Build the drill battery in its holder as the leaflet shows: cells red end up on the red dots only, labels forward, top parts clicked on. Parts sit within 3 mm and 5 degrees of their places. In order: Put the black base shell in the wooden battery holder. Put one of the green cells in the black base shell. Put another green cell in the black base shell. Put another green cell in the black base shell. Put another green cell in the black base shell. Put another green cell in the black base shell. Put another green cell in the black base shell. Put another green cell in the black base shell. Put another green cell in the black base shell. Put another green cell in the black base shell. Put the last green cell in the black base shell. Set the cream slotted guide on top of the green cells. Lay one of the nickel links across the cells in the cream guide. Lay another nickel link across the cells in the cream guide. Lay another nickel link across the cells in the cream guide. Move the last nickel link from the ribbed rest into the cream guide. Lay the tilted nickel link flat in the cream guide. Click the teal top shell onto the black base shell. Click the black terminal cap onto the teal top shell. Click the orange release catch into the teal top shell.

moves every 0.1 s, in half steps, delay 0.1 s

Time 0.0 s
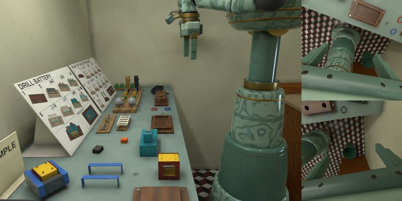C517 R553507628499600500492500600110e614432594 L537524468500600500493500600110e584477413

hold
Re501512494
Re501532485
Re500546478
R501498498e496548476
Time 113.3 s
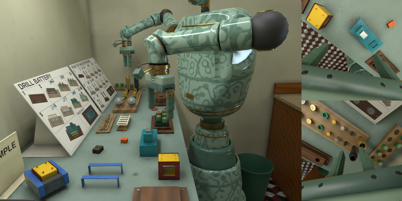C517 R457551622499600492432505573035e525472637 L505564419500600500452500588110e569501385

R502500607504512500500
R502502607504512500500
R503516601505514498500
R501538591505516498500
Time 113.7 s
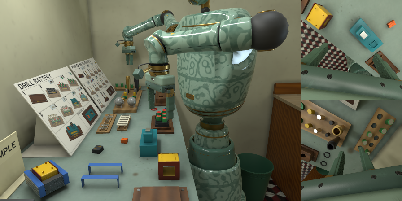C517 R458551646499600494439504579035e527474638 L505564419500600500452500588110e569501385

R499566564505516498500
R499590535504514500500
R498600513504514500500
R499596502504512500500
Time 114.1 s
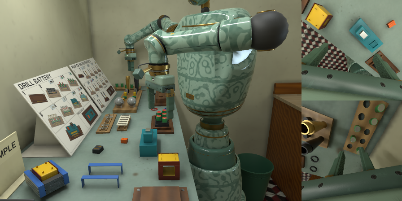C517 R459567659499600497449502586035e522481640 L505564419500600500452500588110e569501385

R499576497e476536504
R497552496502502501500
R499532497
R501518498
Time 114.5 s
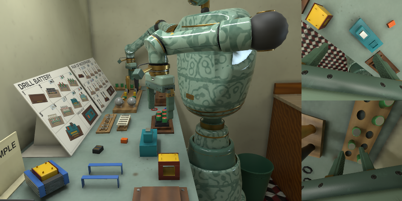C517 R458583659499600498453501588035e516488641 L505564419500600500452500588110e569502385

R499508497
hold
hold
hold
hold
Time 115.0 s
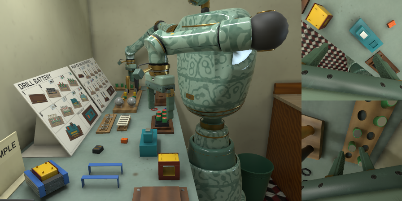C517 R458584659499600499453501588035e516489641 L505564419500600500452500588110e569502385

Re513518506
R502498501e522530510
Re524530509
Re523534508
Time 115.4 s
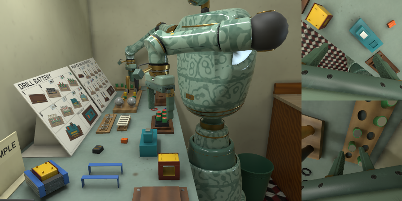C517 R458584659499600499453501588035e518492642 L505564419500600500452500588110e569502385

Re521540508
Re517538506
Re514536504
Re519540502
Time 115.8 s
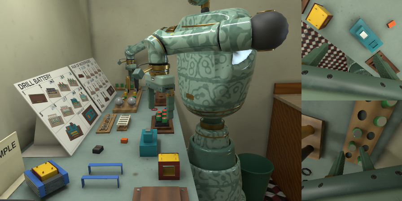C517 R458584659499600498453501588035e523500644 L505564419500600500452500588110e569501385

Re517544501
R500498500e513544500
Re510546498
Re507534499
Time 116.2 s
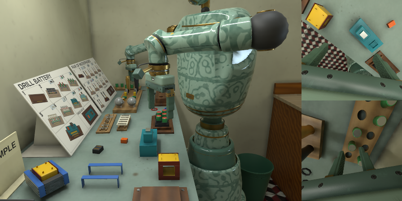C517 R458584659499600498453501588035e527509644 L505564419500600500452500588110e569501385

R500500500
hold
hold
hold
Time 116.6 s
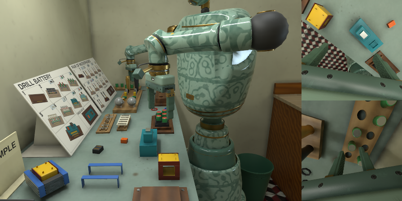C517 R458584659499600498453501588035e528514643 L505564419500600500452500588110e569502385

R501516503503502499500
R501532503504502497500
R501532503
R499524502
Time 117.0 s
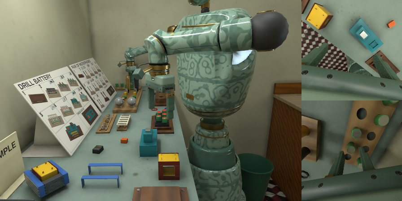C517 R458589659500600500454500589035e526514643 L505564419500600500452500588110e569502385

R500516500
R503510499e498510499
hold
R500502500
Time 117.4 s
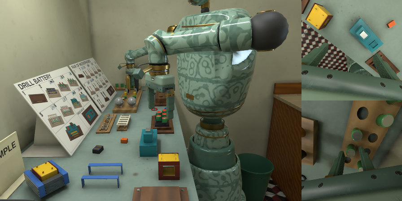C517 R458592659500600500453500589035e525516643 L505564419500600500452500588110e569502385

hold
R500498500500500500465
hold
hold
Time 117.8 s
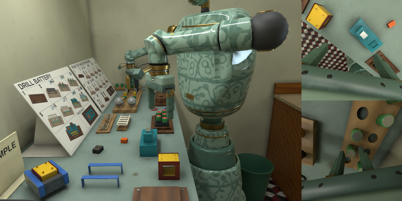C517 R458592659500600500453500589022e525516643 L505564419500600500452500588110e569502385

hold
R500488500
R500468500
R502446501
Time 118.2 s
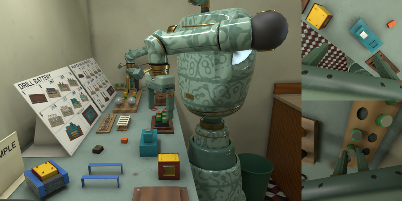C517 R458590659500600500453500588021e526515643 L505564419500600499452500588110e569502385

R502424501e512480503 Le500502500
R501408498e512478503 Le500504500
R501398498e507470503
R500394496e501468503
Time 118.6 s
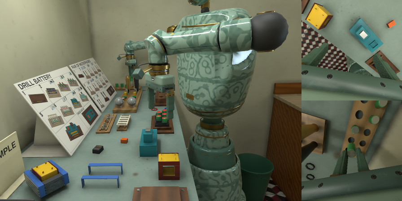C517 R458573659500600500454500589021e529511644 L505564419500600500452500588110e569502385

R499394488e502464501
R498400471e500462500 Le500494500
R499412446e500462500
R498432424e498464499
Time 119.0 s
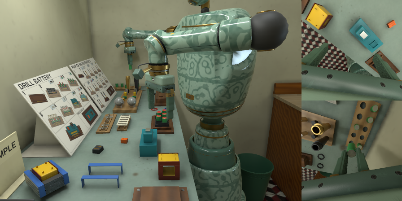C517 R458548653500600500454500589021e530501644 L505564419500600499452500588110e569501385

R498456406e496470498
R499478395e490480498
R498492391e484484497
R498498388e473488496
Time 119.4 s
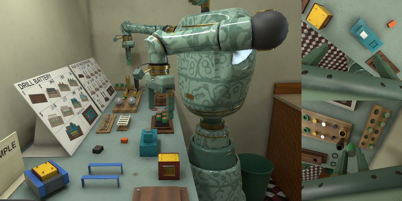C517 R458542634500600501454499589021e529497644 L505564419500600499452500588110e568501385

R498500388498498499500e469488496
R498500388e459492494
R499500389e449498491
R499500389e440500487
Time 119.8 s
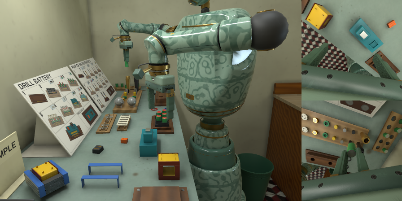C517 R457542610500600501453499588021e522494643 L505564419500600499452500588110e568501385

R498500391e429506482
R498502388e422516478
R498500388e413526470
R499500389
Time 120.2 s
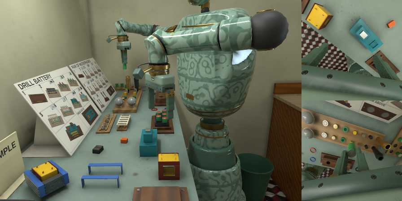C517 R457542585501600501453500588021e507496639 L505564419500600499452500588110e569501385

R501500390
R507500391
R513498393
R519498394
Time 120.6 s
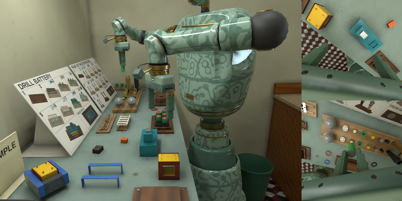C517 R457542561501600501453500588021e486504628 L505564419500600499452500588110e568501385

R524500394
R530498395
R537498398
R543498401
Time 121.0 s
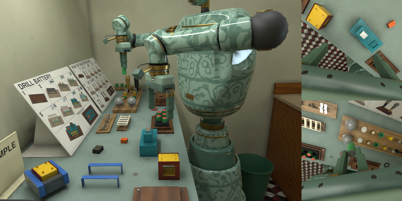C517 R463542538500600501453499588021e468509609 L505564419500600499452500588110e568501385

R548500403
R553500406e464498399
R559498408e472498396
R562498410e481494396
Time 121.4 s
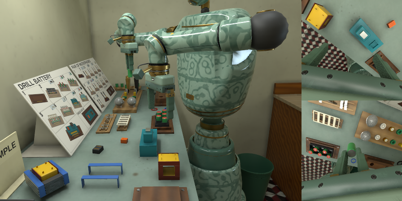C517 R474542517500600501453499588021e458507586 L505564419500600499452500588110e568501385

R562498412e490492391
R562500412e498492393
R562500410e507492392
R562500410e516494392
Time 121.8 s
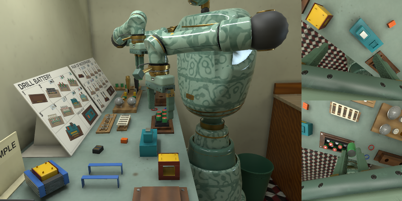C517 R487542497500600501453499588021e455505562 L505564419500600499452500588110e568501385

R563502413e523496396
R560514415e530508404
R555534422e534530414
R542560438e532556438
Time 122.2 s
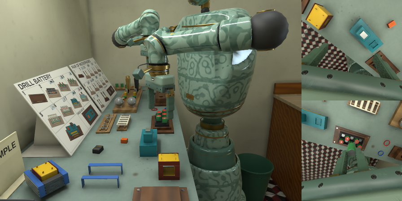C517 R501544478500600502453499588021e460504538 L505564419500600499452500588110e568501385

R524588463e523580469
R510600483e518592495
R504602497e517592510
R501586503e515578516
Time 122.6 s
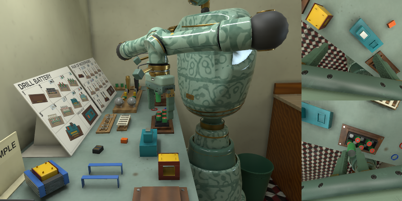C517 R506563470500600501453499588021e466519529 L505564419500600500452500588110e569501385

R499564502e513558515
R497544501
R499526502
R501512503
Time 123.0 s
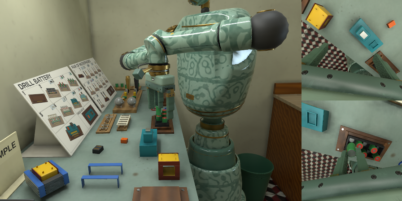C517 R505576470500600501453500588021e469532531 L505564419500600500452500588110e569501385

hold
hold
hold
R500516500
R500532500
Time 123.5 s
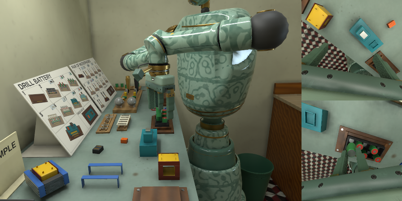C517 R506577470501600500453500588021e470533532 L505564419500600500452500588110e569501385

R502532501
R500522500
R499520502
R501520503e509522504
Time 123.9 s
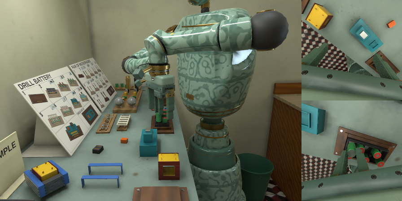C517 R505584470501600501453500588021e472539533 L505564419500600500452500588110e569501385

R502516501e510520502
R500510500
R500504500
hold
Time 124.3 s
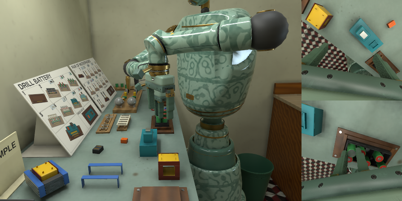C517 R505587470501600500453500588021e473542534 L505564419500600500452500588110e569501385

hold
R500500500500500500510
R502500501500500500509
hold
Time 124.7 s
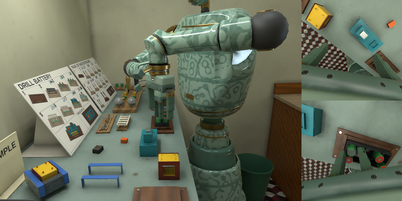C517 R505587470501600500453500588031e473542534 L505564419500600500452500588110e569501385

hold
R500494500
R500474500
R500450500
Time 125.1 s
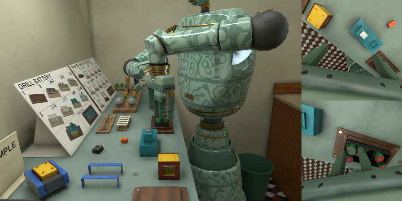C517 R505586470501600500453500588030e473542534 L505564419500600500452500588110e569501385

R500424500
R499404502e475424484
R497396507e476416489
R490398517500500500505e475414501
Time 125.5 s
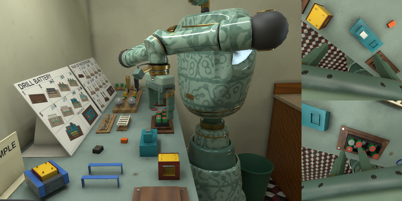C517 R505569470500600500453500588030e468529531 L505564419500600500452500588110e569501385

R475414539e468426531
R458436562e463446560
R445464578e464472585
R441486587e471492599
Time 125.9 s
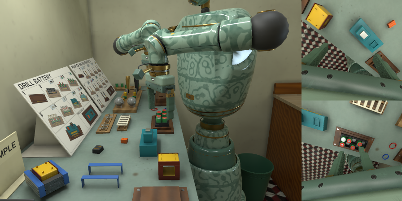C517 R498552480500600499453501588035e461513538 L505564419500600500452500588110e569501385

R439496591e478504607
R438500590e486506609
R438502590e494506610
R439502591e503506610
